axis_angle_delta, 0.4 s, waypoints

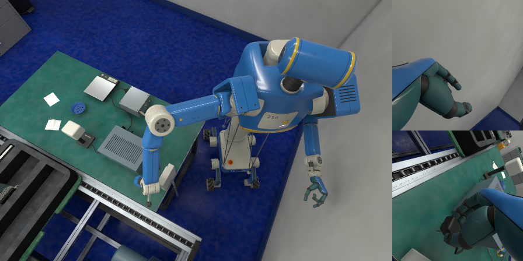R 338 -640 126, -12 26 -96, -38 -90 -20, 31, tips 15 23 124, 21 69 125, 4 69 125. L 483 194 197, 69 -70 -20, -72 -64 -25, 19, tips 15 -23 125, 15 -70 125, 7 -43 74. Base. Camera 531 -442 1297, -39 6 -92, 5 100 5

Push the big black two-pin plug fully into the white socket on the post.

right position: -1.6 -0.3 2.0; rotation: 0.16 -0.85 0.51 18.5; gripper: 1.6; thumb: 0.1 1.9 -0.4; index: 0.0 -1.3 -0.3; middle: 0.0 -0.6 -0.2
left position: 0.0 0.1 0.0; rotation: -0.19 -0.12 -0.97 0.4; gripper: 1.9; thumb: 0.0 0.0 0.0; index: 0.0 0.0 0.0; middle: 0.0 0.0 0.0
base: 0.0 0.0 0.0
